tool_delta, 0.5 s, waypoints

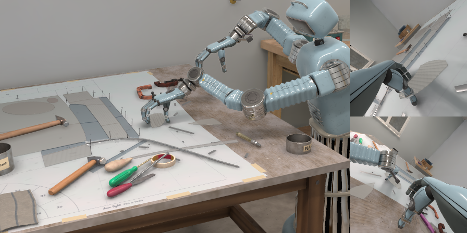R 139 582 2164, 0 100 0, -99 0 -15, 81, tips 16 38 130, 25 135 127, 6 136 127, -11 136 122, -28 138 106. L -104 742 1989, -5 100 -8, 100 5 5, 67, tips 16 -50 128, 24 -136 127, 7 -133 128, -11 -132 122, -28 -131 106. Camera 762, -2 34 94, 100 5 0

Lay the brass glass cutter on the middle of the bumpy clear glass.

R612522548499500489464t500518498i500482500m500481500r500482500l500482500 L473511444500501500507t500508499i500501500m500498500r500496500l500493500
